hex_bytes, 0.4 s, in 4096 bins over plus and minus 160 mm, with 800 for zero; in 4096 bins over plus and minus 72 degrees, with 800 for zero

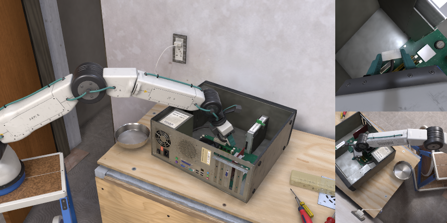R 254 807 1045, 43 88 18, 39 0 -92, 51. Camera 1725, 0 54 84, 100 0 0

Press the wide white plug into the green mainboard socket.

7B780083A800800800907
